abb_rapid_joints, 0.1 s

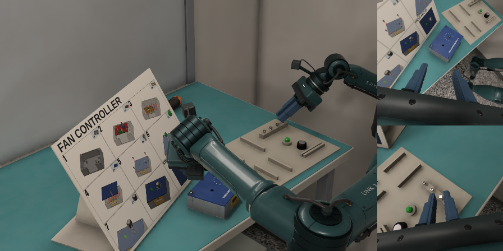R joints 1 45 3 123 -123 71 -7, 461 -278 901, 61 37 -70, 51 -86 -1, 16. L joints 100 75 -91 103 -58 69 -47, 463 276 1048, 20 -60 -77, -95 -32 0, 50. Torso joints 374. Base. Camera -11 1272 1783, 39 -78 -49, -90 -44 -2
T_ROB_R: MoveAbsJ [1.4,44.5,2.8,122.8,-123.0,71.0,-6.7], vmax, fine, tool0;
T_ROB_R: g_MoveTo 15.7;
T_ROB_L: MoveAbsJ [100.0,74.9,-91.1,102.6,-57.7,69.2,-46.5], vmax, fine, tool0;
T_ROB_L: g_MoveTo 50.3;
Set_torso [373.7];
Set_base [0.0,0.0,0.0];

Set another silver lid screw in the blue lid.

T_ROB_R: MoveAbsJ [2.5,43.2,0.2,120.7,-124.8,69.5,-7.3], vmax, fine, tool0;
Set_base [-0.2,0.1,0.0];
